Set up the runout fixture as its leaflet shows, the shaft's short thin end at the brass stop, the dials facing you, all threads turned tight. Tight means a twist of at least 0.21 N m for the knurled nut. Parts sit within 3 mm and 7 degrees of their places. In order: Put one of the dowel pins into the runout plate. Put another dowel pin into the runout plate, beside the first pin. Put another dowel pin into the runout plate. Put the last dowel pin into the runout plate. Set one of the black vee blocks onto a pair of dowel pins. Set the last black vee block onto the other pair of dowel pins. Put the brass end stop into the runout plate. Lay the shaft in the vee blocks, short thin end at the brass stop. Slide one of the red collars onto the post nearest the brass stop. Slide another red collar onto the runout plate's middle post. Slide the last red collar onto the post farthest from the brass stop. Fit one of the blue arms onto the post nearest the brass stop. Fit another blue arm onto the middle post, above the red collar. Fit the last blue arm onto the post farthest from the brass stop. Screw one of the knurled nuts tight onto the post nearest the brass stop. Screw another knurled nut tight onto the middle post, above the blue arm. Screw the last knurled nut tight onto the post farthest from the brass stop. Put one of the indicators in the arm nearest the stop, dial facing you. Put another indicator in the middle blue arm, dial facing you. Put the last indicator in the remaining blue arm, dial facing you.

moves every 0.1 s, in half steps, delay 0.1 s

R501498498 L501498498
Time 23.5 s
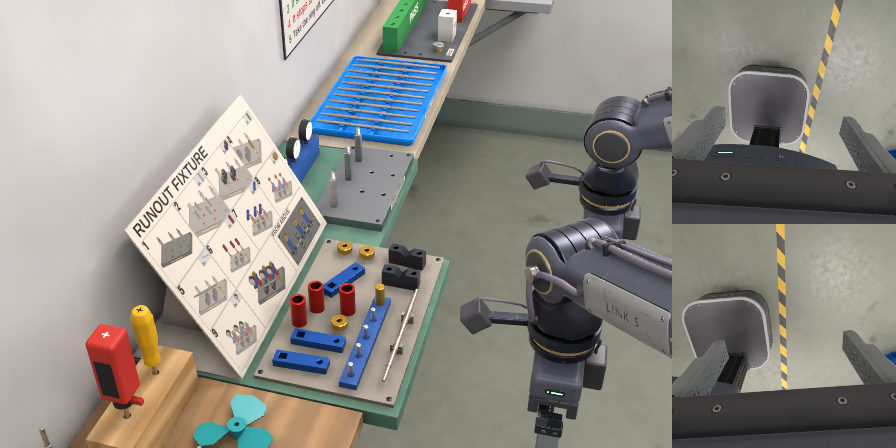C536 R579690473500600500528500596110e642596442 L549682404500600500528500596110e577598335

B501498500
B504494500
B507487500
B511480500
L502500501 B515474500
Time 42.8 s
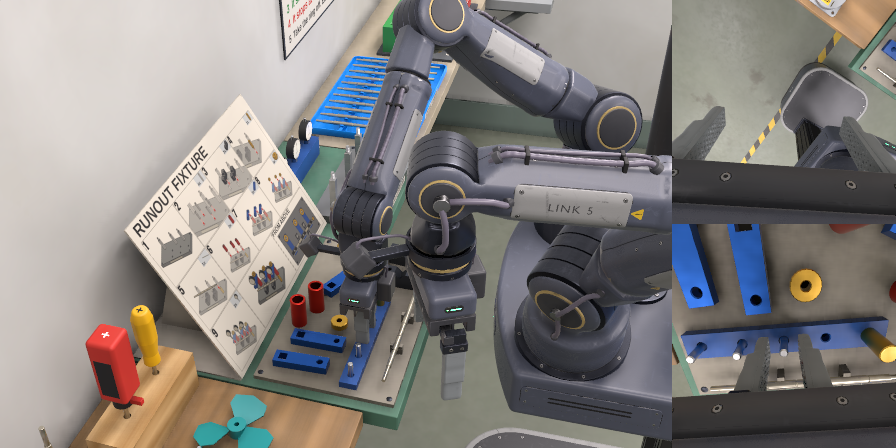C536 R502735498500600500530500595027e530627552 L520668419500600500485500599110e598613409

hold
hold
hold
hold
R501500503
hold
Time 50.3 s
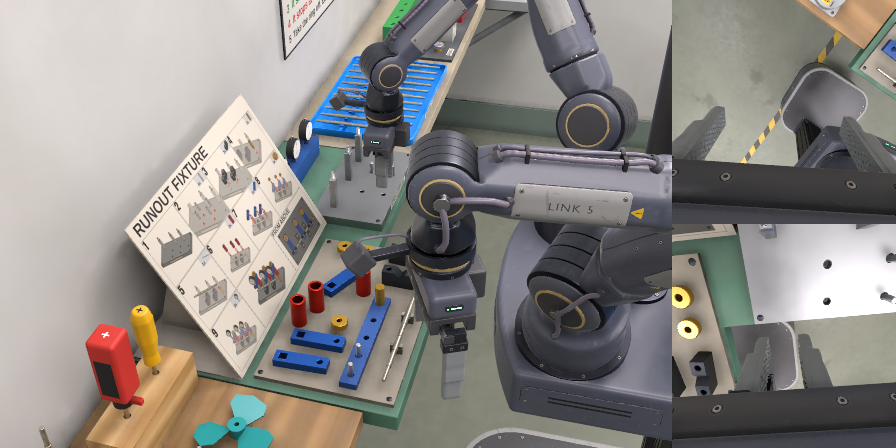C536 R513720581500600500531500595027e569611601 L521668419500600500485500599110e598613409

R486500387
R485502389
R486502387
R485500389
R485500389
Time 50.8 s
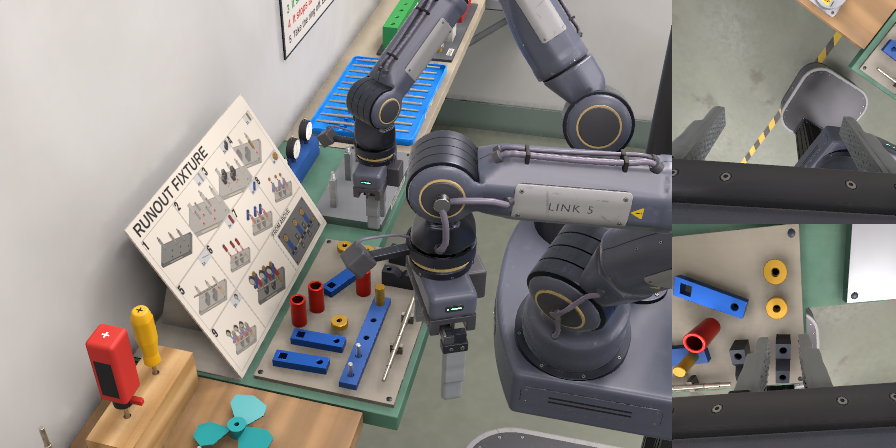C536 R508721551501600500531499595027e554612589 L520668419500600500485500599110e598613409

R486500387e449518439
R485500389e452522436
R485502389e455522429
R486502392e461522425
R485500389e464526422
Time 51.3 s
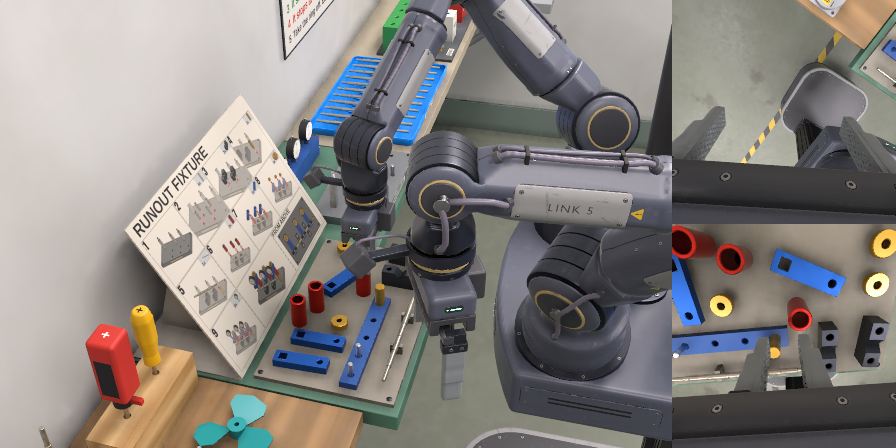C536 R503721521501600500531499595027e541617572 L520668419500600500485500599110e598613409

R486500394e470528424
R487500401e475528426
R491506417e482526435
R493512440e487524452
R496518466
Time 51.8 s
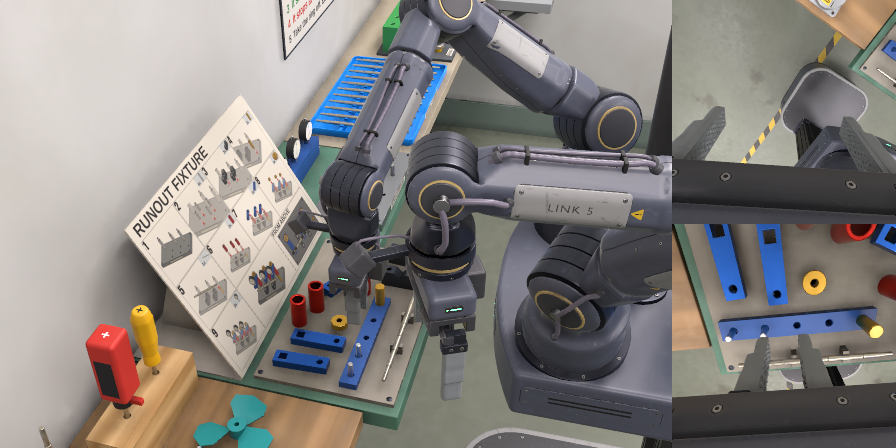C536 R499722493501600500531499595027e533624552 L520668419500600500485500599110e598613409

R499522485
R501516496
hold
hold
hold
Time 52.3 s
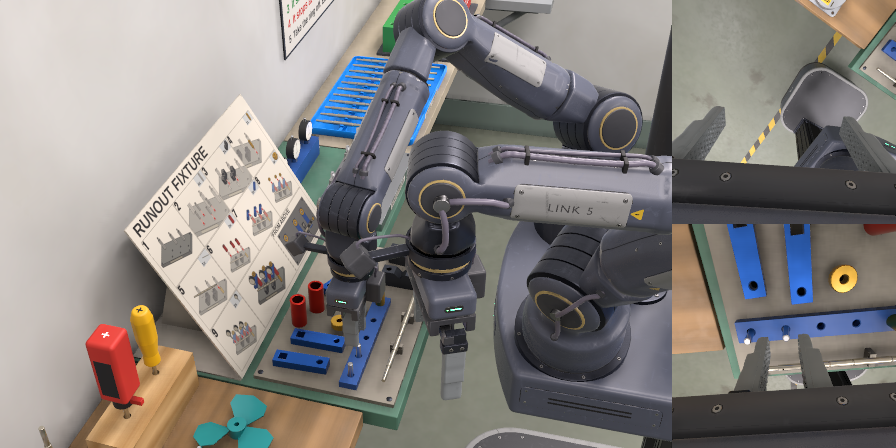C536 R498726488500600500531500595027e530628547 L520668419500600500485500599110e598613409

hold
hold
R503498503
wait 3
R506508502
R508518501
R506530500
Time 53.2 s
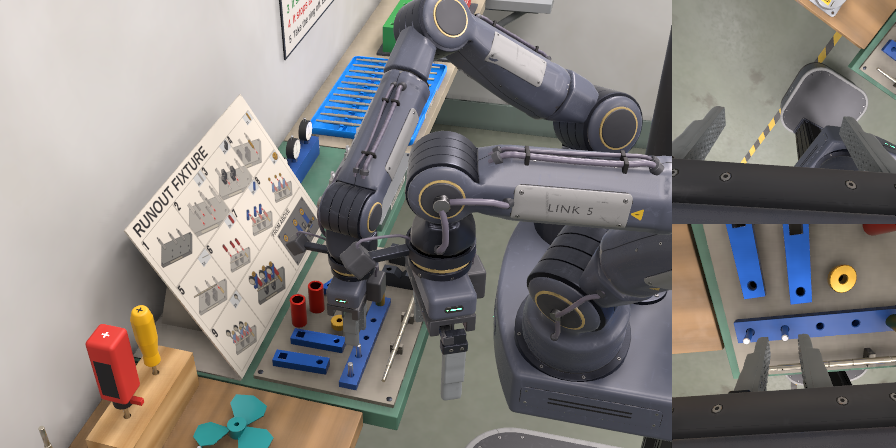C536 R498726488500600500531500595027e530628547 L520668419500600500485500599110e598613409

R504534501
R501530503
R502520501
R502510501
hold
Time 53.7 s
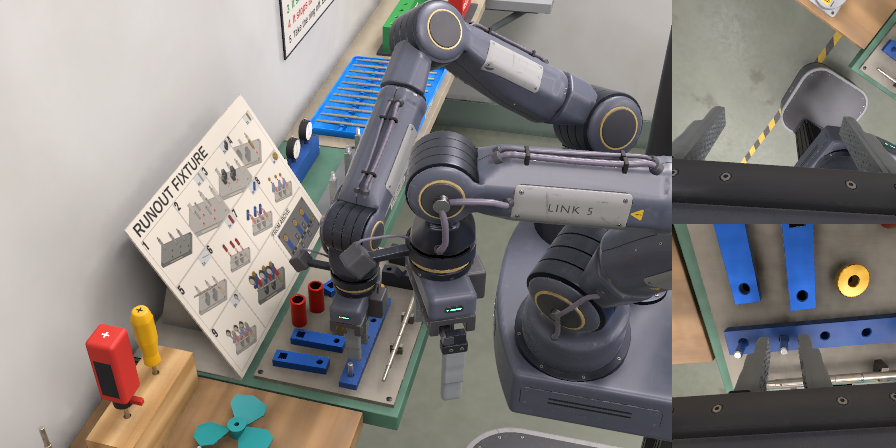C536 R499735488501600500531500595027e529631545 L520668419500600500485500599110e598613409

hold
R502498501499500502474
hold
hold
hold
hold
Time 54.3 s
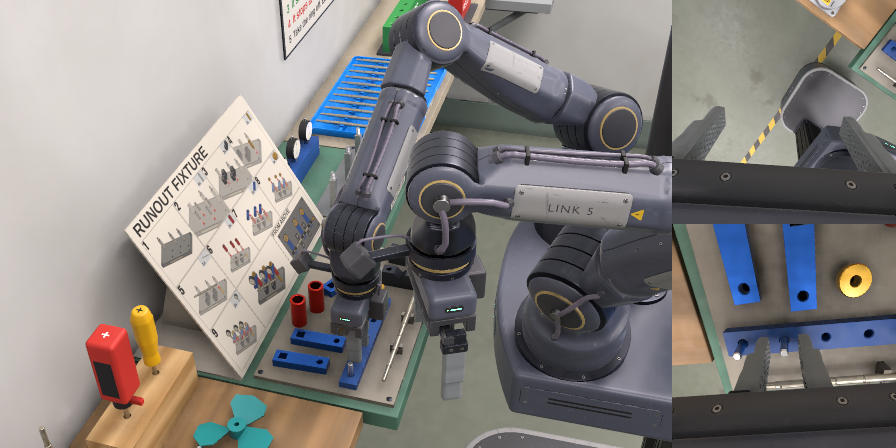C536 R499735488500600500531500595021e529631545 L520668419500600500485500599110e598613409

hold
hold
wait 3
R503486503
R502468505
R502446516
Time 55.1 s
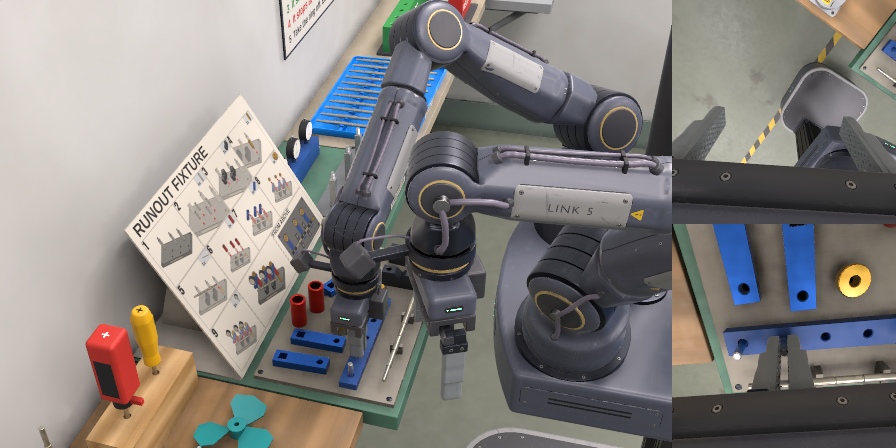C536 R499734488500600500531500595007e529630545 L520668419500600500485500599110e598613409

R502432533
R504440562e522464560
R505462586e521470573
R503480602e523474578
R504494607e524480576
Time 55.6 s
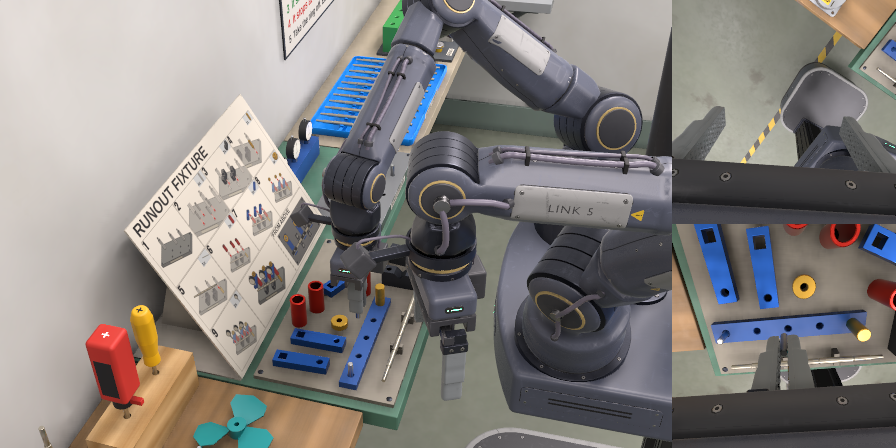C536 R499720501499600499531501595007e535621558 L520668419500600500485500599110e598613409

R504498611
R504498615
R505498614
R506500612
R503500613
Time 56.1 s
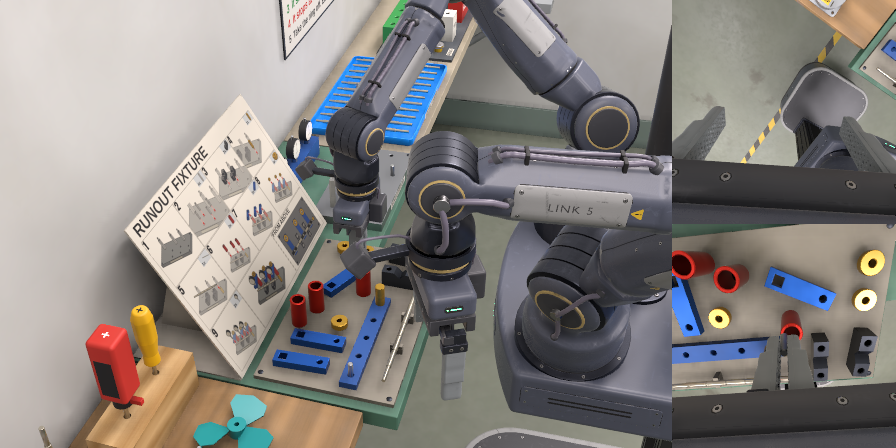C536 R500719530500600499531501595007e544616578 L520668419500600500485500599110e598613409

R503498615e539496565
R504498611e539498560
R506498612e542498553
R507498610e540500546
R504498611
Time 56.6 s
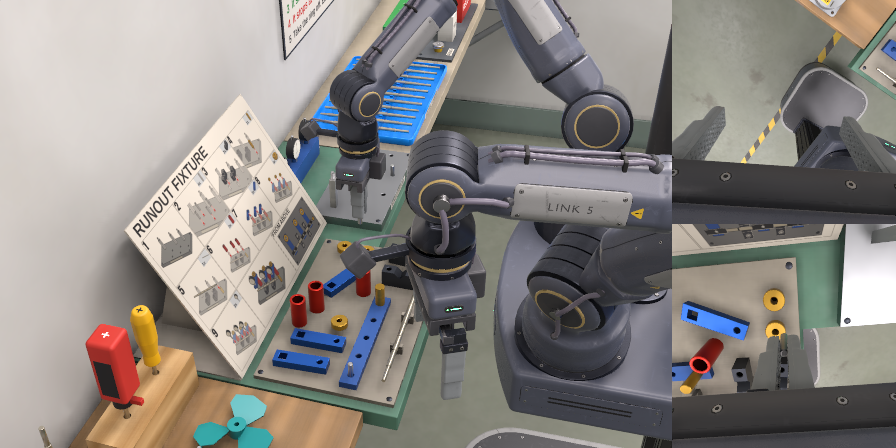C536 R501719561500600499531501595007e555614594 L520668419500600500485500599110e598613409

R503500615
R504500611
R504500600
R505504592
R503522574
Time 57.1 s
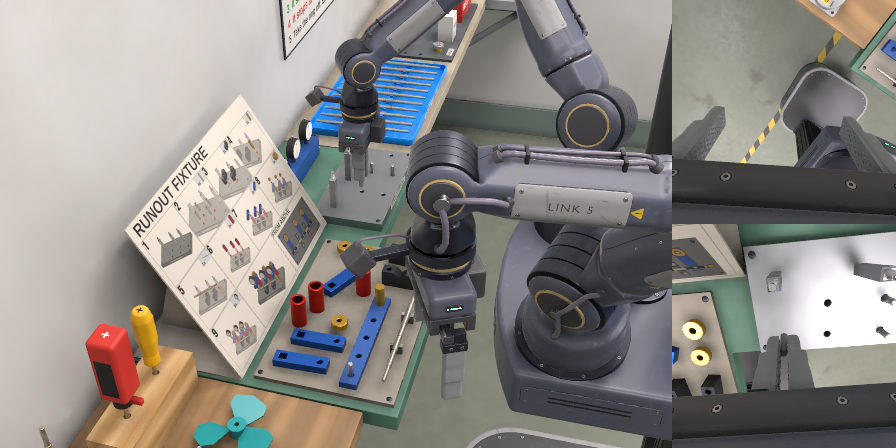C536 R502720590500600499531501595007e565615604 L521668419500600500485500599110e598613409

R502540555
R501542530
R500532511
R502516501
hold
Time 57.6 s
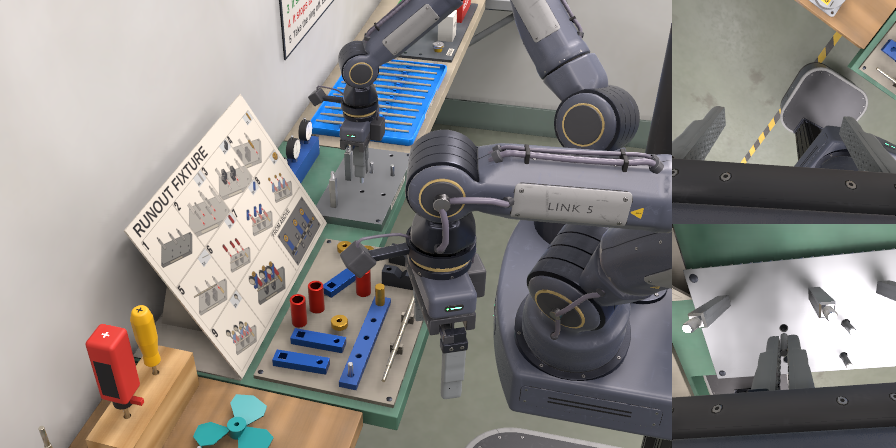C536 R503728603500600500531500595007e564620609 L520668419500600500485500599110e598613409

hold
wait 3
R501498498
hold
hold
hold
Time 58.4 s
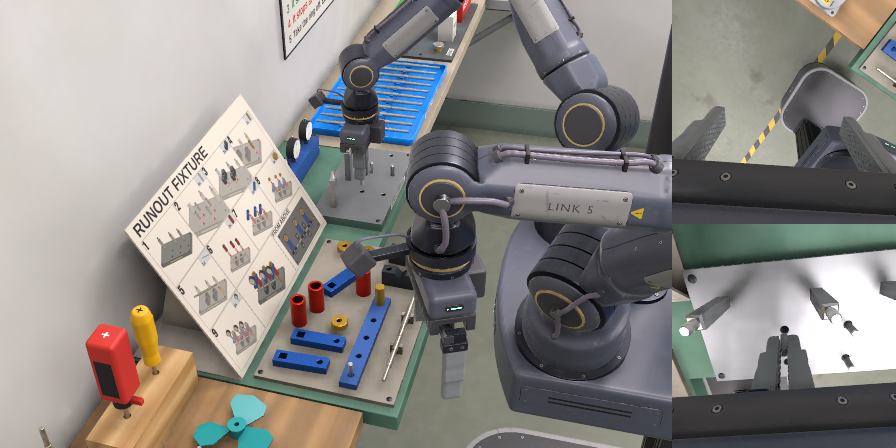C536 R503729602500600500531500595007e563621609 L521668419500600500485500599110e598613409

R502510501e499510508
R502520501500498500500
R502524501
R502522501
R502520501
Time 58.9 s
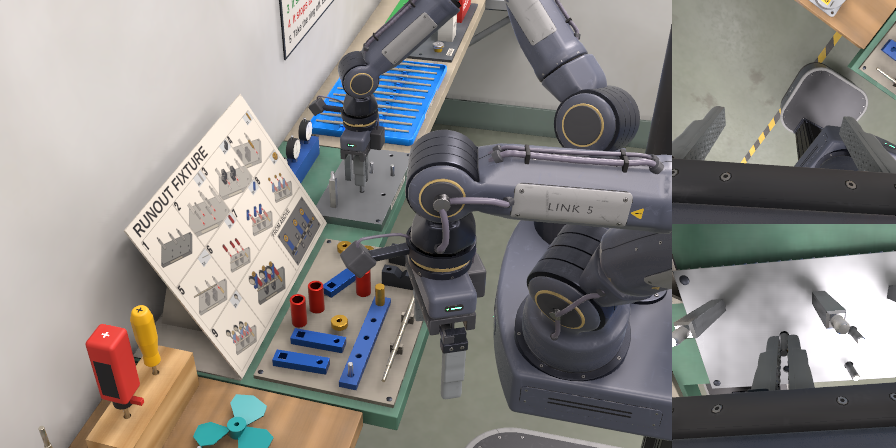C536 R503733602500600500530500595007e562623611 L520668419500600500485500599110e598613409

R503518499
R503510499
hold
hold
hold
R503500499500500500512
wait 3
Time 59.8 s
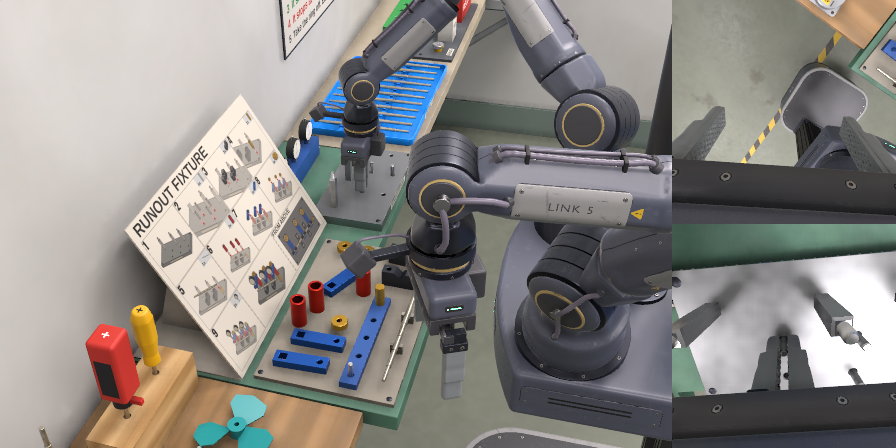C536 R503736602500600500530500595007e560625611 L521668419500600500485500599110e598613409

hold
hold
R502496501
R502486501
R501470498
R501448487
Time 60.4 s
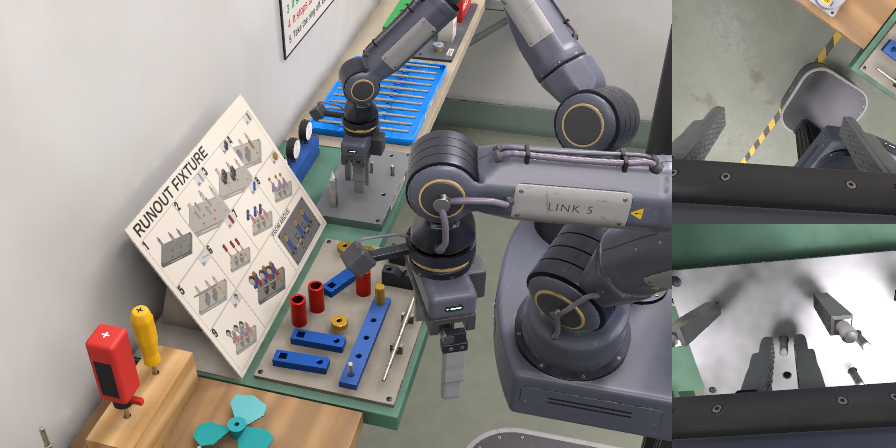C536 R503735602500600500530500595019e561624611 L520668419500600500485500599110e598613409

R500430472
R501436447
R500454423500500500508
R496478404
R497494398e470494471
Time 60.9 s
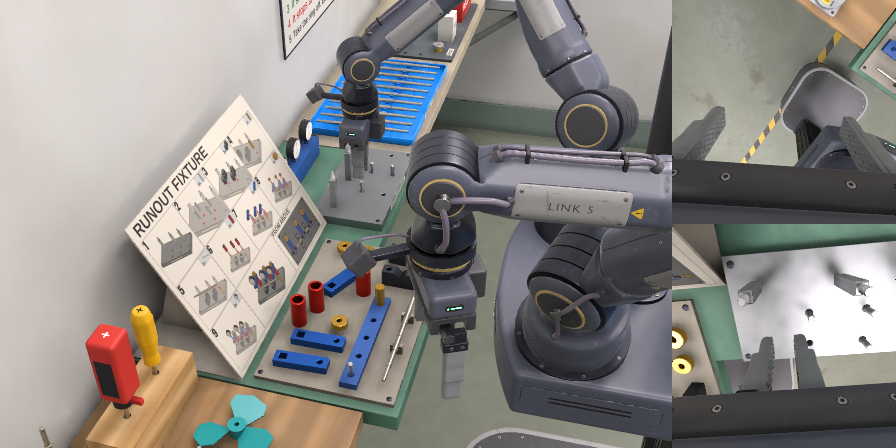C536 R502721594500600500530500595019e565616605 L521668419500600500485500599110e598613409

R498500394e465500469
R499500392e461500461
R498502390e459502456
R497500392e458504454
R498502390
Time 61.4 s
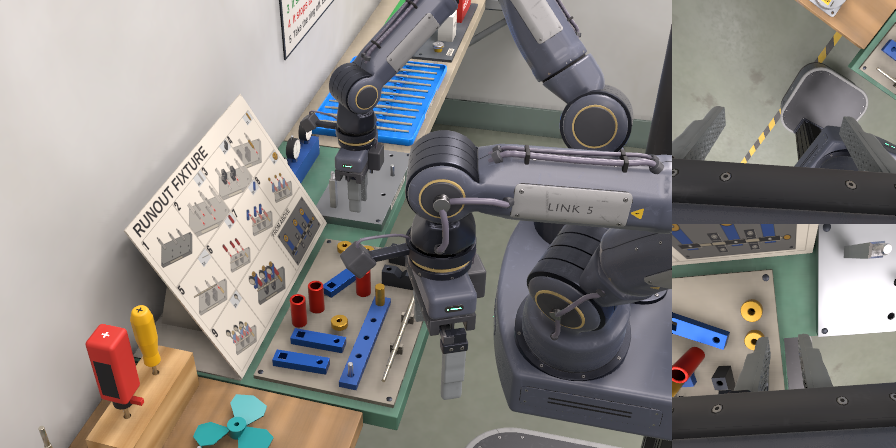C536 R501720563500600500530500595027e555615595 L520668419500600500485500599110e598613409

R497500392
R497500392
R497500392
R498502390
R497502392e461518434
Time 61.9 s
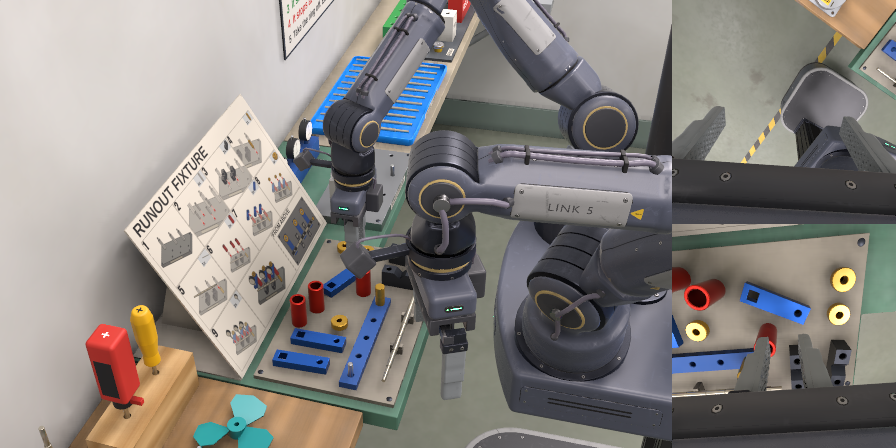C536 R499721533500600500530500595027e543617579 L520668419500600500485500599110e598613409

R497500392e464522432
R498500394
R499500392
R498500394
R498500394
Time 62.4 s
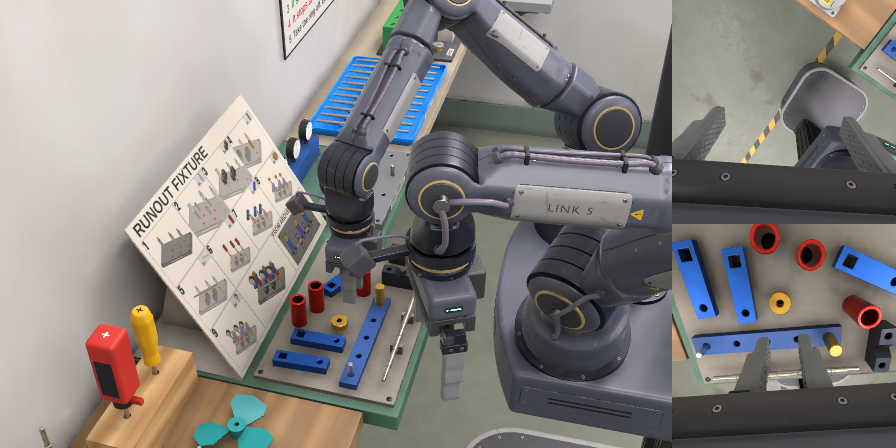C536 R497721504500600500530500595027e534622559 L520668419500600500485500599110e598613409

R498502405
R498506422e486532441
R499512442
R500518468
R501522486
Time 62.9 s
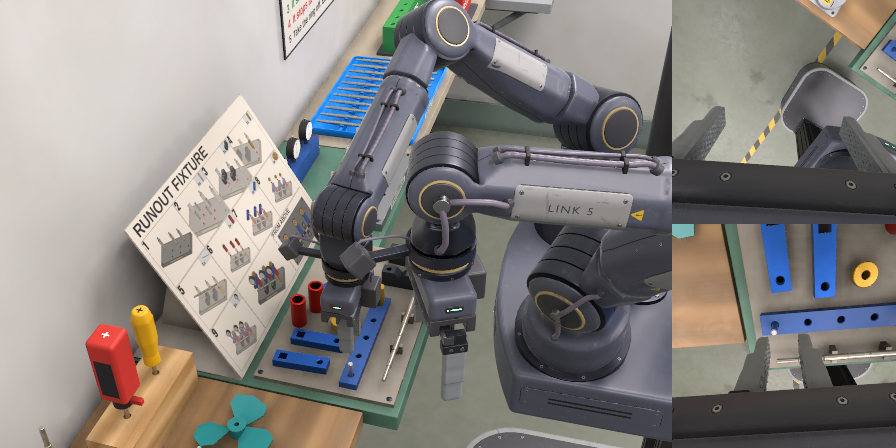C536 R496723480500600500530500595027e530630541 L520668419500600500485500599110e598613409

R501514496
hold
hold
R503498503
hold
R501504503
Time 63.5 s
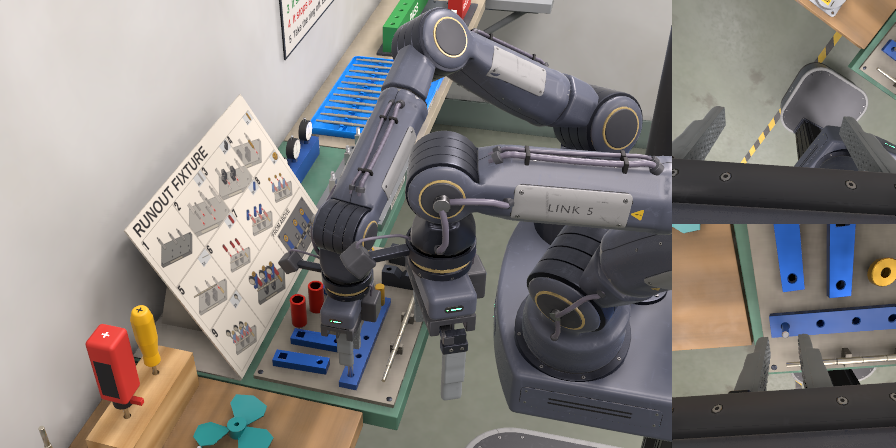C536 R496726478500600500530500595027e529632539 L520668419500600500485500599110e598613409

R501514503500502500500
R500524504
R503532503
R504532501
R502526501
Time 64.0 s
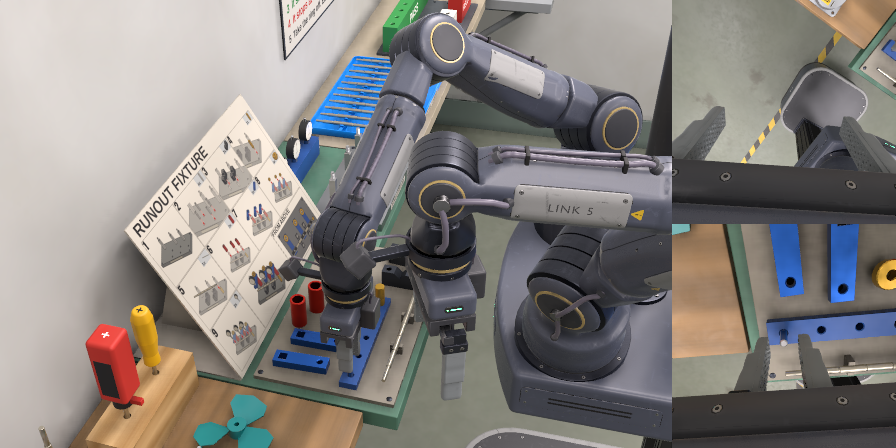C536 R495731478500600500531500595027e528634538 L520668419500600500485500599110e598613409

R502514501500500500500
hold
R501500503
R501498503500500500474
hold
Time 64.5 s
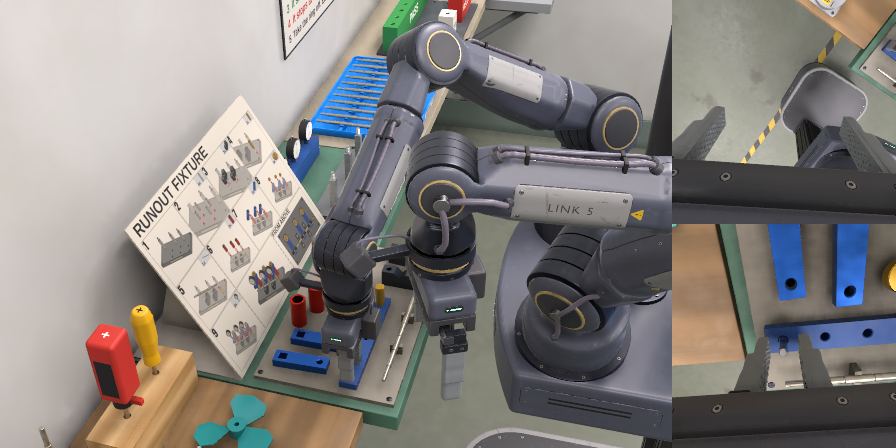C536 R496735478500600500531500595027e527636537 L520668419500600500485500599110e598613409

hold
hold
hold
hold
hold
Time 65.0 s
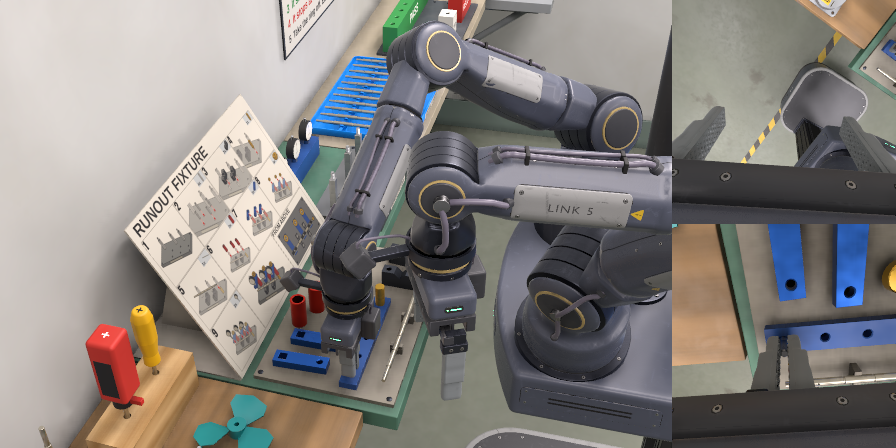C536 R495735478500600500531500595007e527636537 L520668419500600500485500599110e598613409

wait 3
R503500503
hold
hold
R502486505
R503470508
R505448519
R506432534
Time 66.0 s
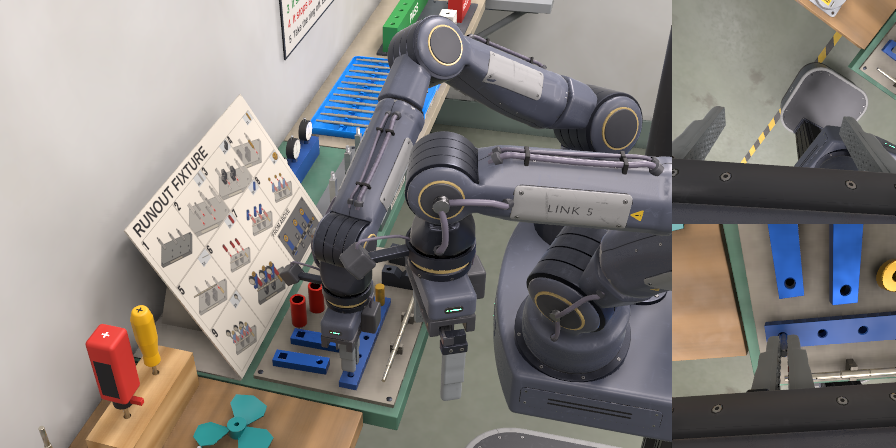C536 R496731479500600500531500595007e528634539 L520668419500600500485500599110e598613409

R509440555e517458556
R513458578e517460573
R514478596
R515492605
R516498607
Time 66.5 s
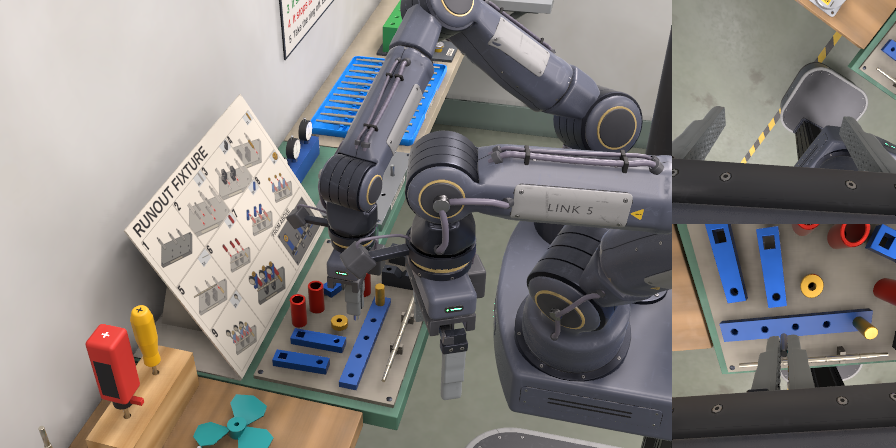C536 R499720499500600500531500595007e534623554 L520668419500600500485500599110e598613409

R516498607
R517498610e532480579
R518498608
R517498612
R516498607
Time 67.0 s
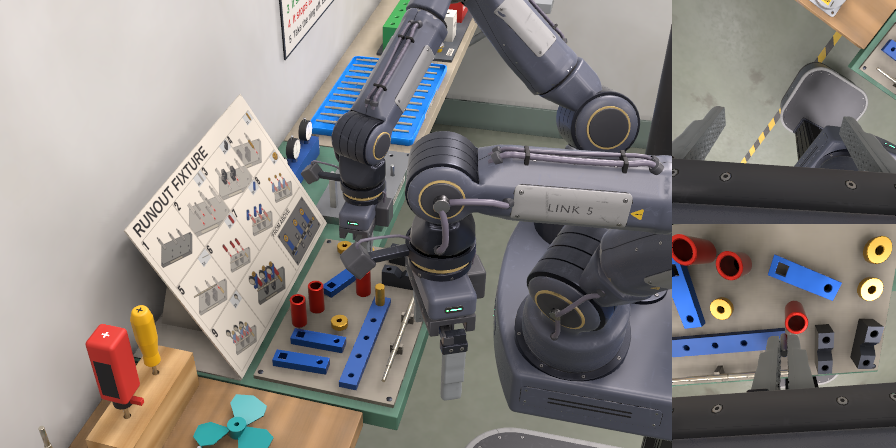C536 R503720528500600500531500595007e543616575 L520668419500600500485500599110e598613409

R516498607
R516498607
R516500609e548494559
R517500610
R517498610
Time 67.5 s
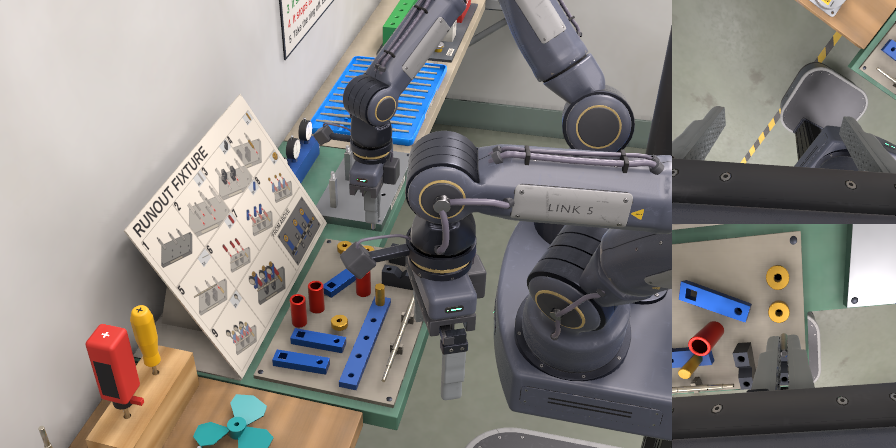C536 R507720557500600500531500595007e556612591 L521668419500600500485500599110e598613409

R516498607
R516498609
R514500606
R515500600
R513506587
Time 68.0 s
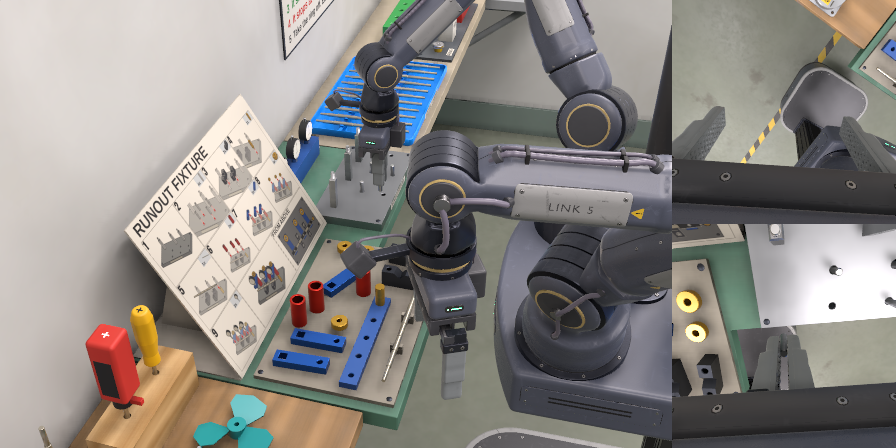C536 R512720586500600500531500595007e569611602 L521668419500600500485500599110e598613409

R511524566
R508540550e495524528
R504540527e489524524
R502532511e487518512
R502516501e490508503
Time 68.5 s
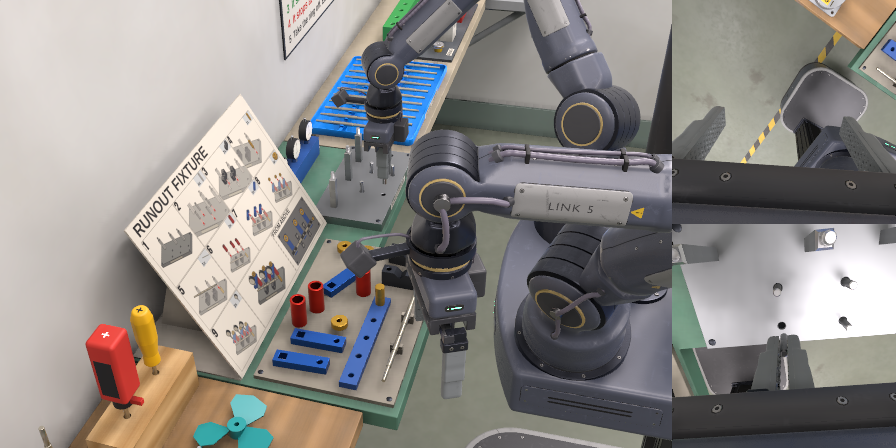C536 R514728600500600500531500595007e571615608 L521668419500600500485500599110e598613409

Re496502499
hold
hold
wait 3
R501498498
hold
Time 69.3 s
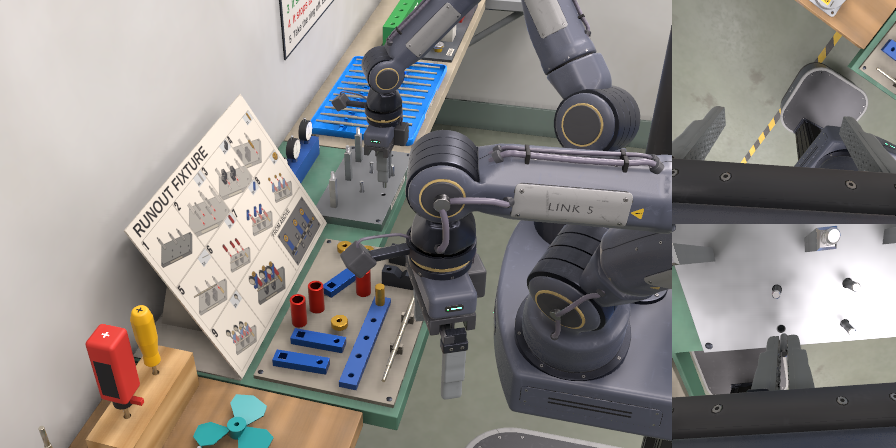C536 R514729600500600500531500595007e570616608 L521668419500600500485500599110e598613409

hold
hold
R499510497
R497520497
R499524497
R500522500
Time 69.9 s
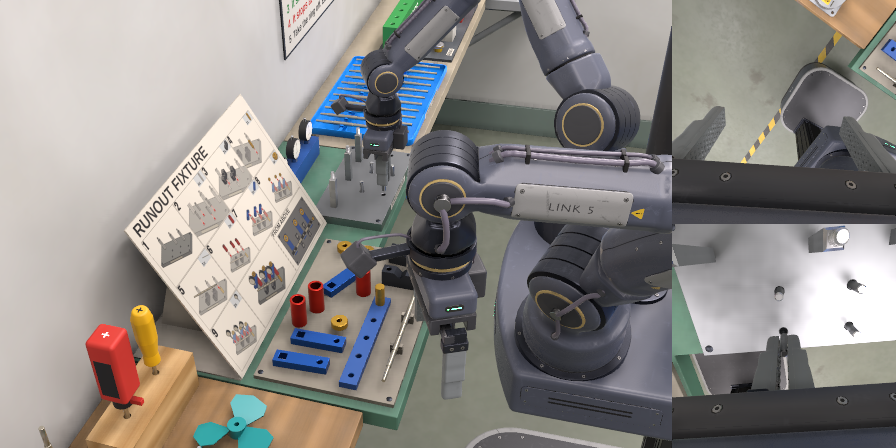C536 R513731599500600500531500595007e568617609 L521668419500600500485500599110e598613409

R502520501
R503520499
hold
hold
hold
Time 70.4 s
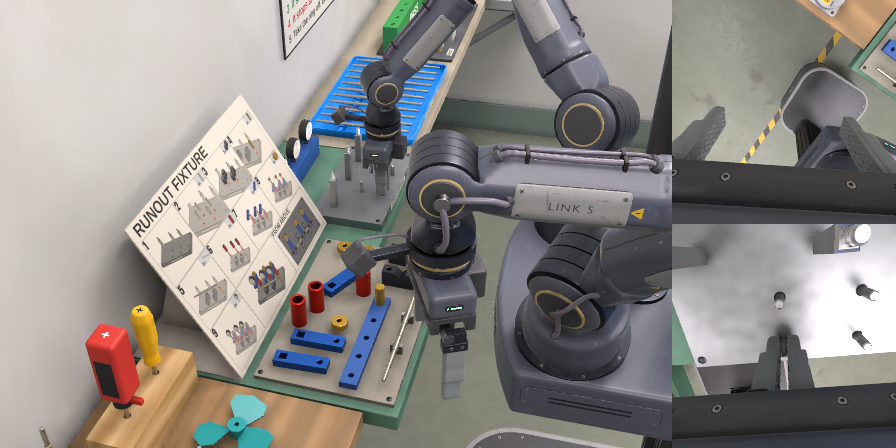C536 R513736599500600500531500595007e565620609 L521668419500600500485500599110e598613409

R502500501498500499512
hold
hold
hold
hold
hold
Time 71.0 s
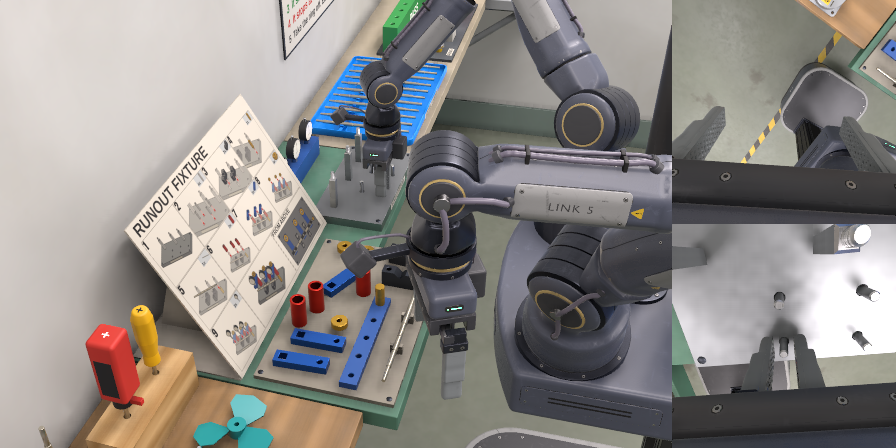C536 R513736599501600500531500595019e565620610 L521668419500600500485500599110e598613409

R501496498
R501486498
R503472499
R504448489
R508432475
R510436448500502500500
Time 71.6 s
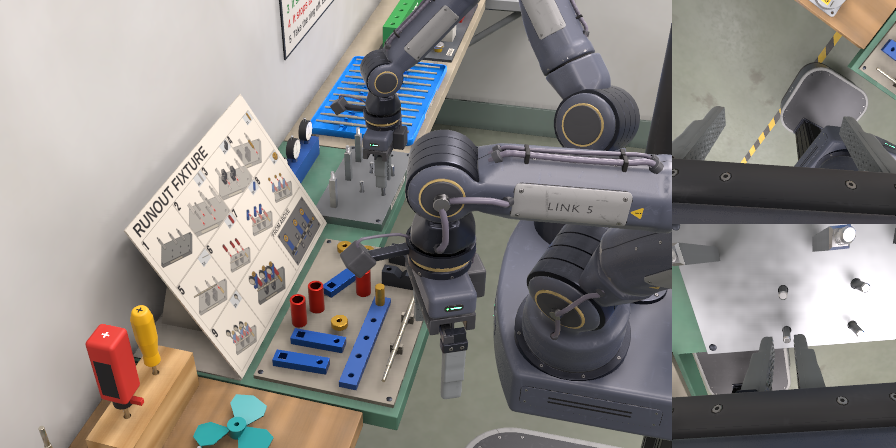C536 R513728597500600500531500595019e568617608 L520668419500600500485500599110e598613409

R514454424500506500520
R518478410500506500500
R519494400500506500500
R519502396500506500500e474494473
R520502394500508500500
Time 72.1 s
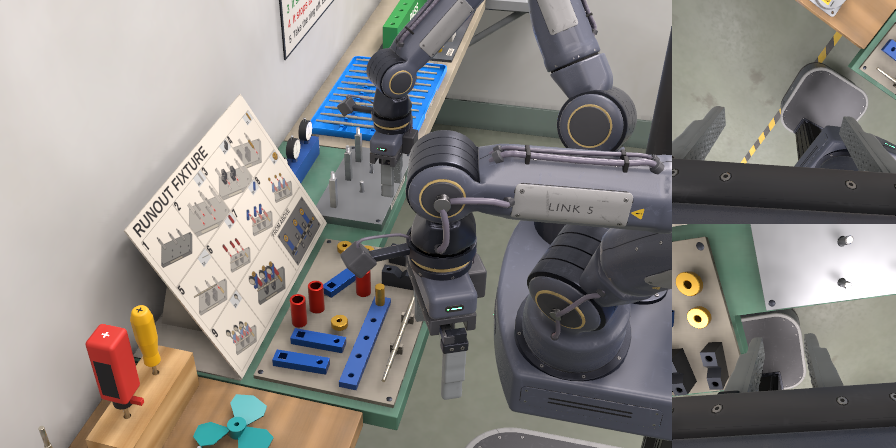C536 R517720575500600500535500594039e570609599 L521668419500600500485500599110e598613409

R519502400498508499500
R518504404498506499500
R515508422
R511514444499504502500
R507520466
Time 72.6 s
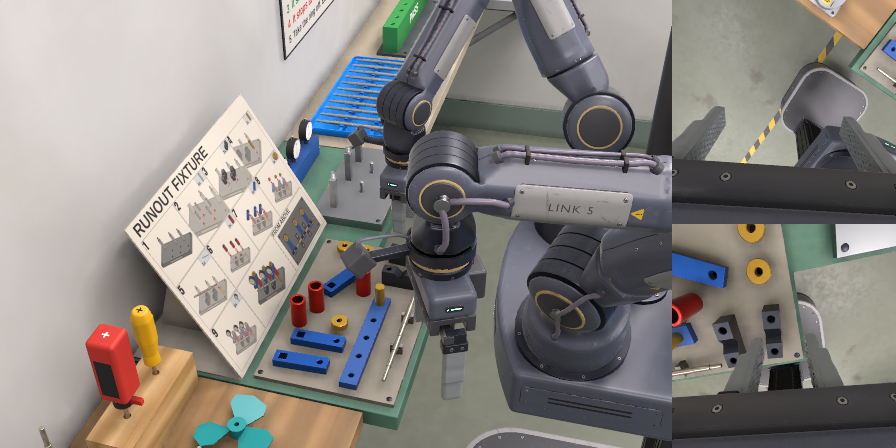C536 R521722551500600500540500592039e561608590 L521668419500600500485500599110e598613409

R503522486
R501516496
hold
hold
hold
R504512501
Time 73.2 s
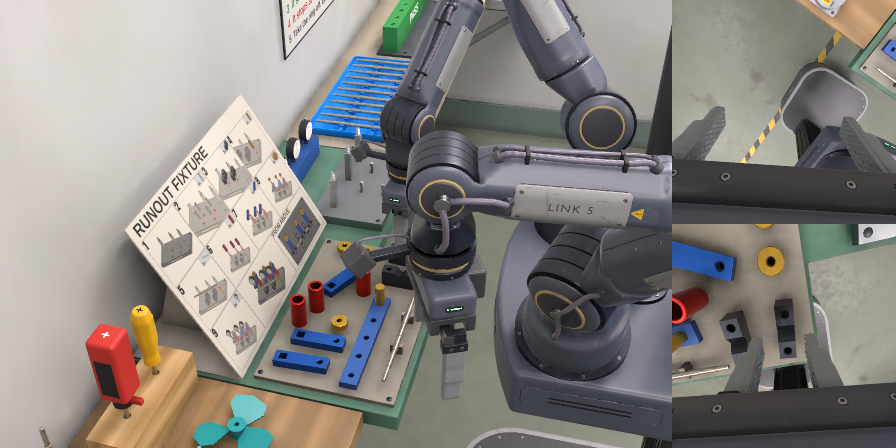C536 R521726547500600500541500591039e557610587 L521668419500600500485500599110e598613409

R506526502
R506542502
R503550503
R504542501
R502528501
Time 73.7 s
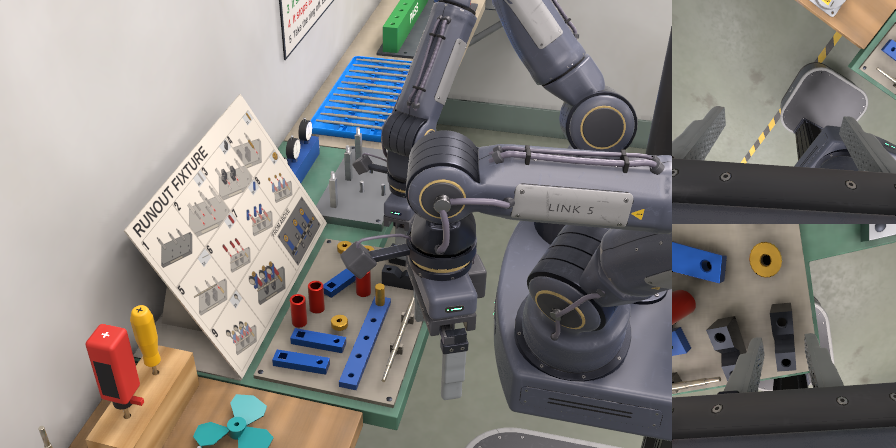C536 R522734548500600500541500591039e551613585 L521668419500600500485500599110e598613409

R504512501500498500500e488512504
R502504501e495508509
Re499502502
R502498501500500500462
hold
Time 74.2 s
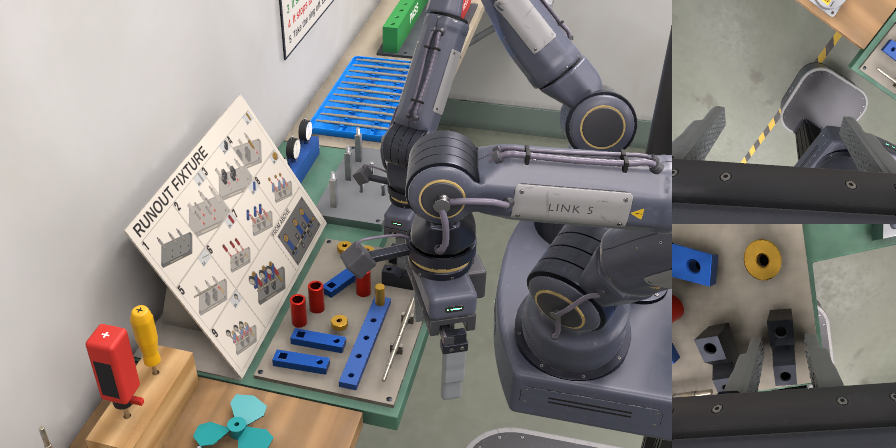C536 R522738548500600500541500591039e547616585 L521668419500600500485500599110e598613409

hold
hold
hold
hold
hold
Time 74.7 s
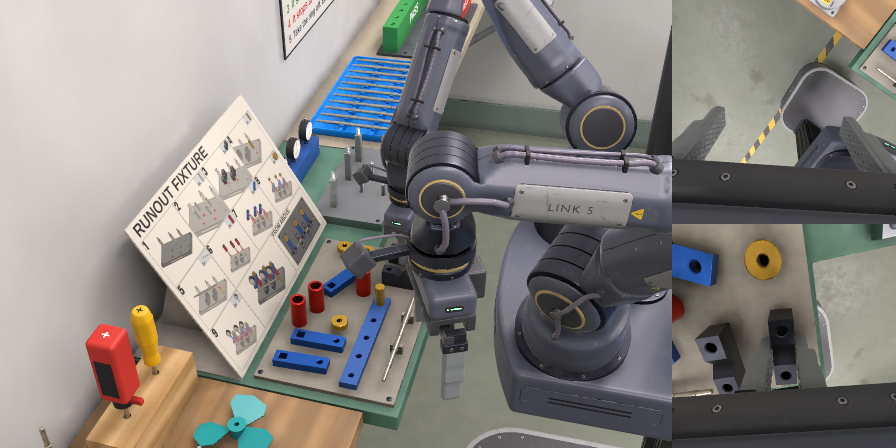C536 R522738548500600500541500591020e548615585 L521668419500600500485500599110e598613409

hold
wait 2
R501486503
R501474509
R498464527
R495464547500498500500
